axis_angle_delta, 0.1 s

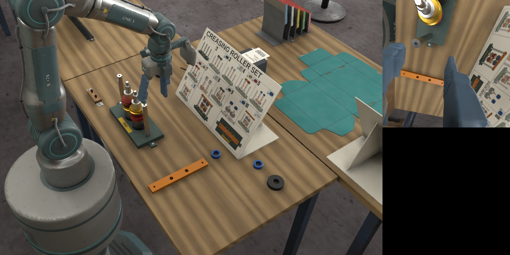R 402 -54 206, -1 1 -100, 98 -20 -1, 68. Base. Camera -264 -873 1111, 49 50 -71, 71 -70 0

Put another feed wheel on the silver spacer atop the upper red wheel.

position: 1.8 -5.6 1.8; rotation: -1.00 0.05 0.03 0.6
base: 0.0 0.0 0.0
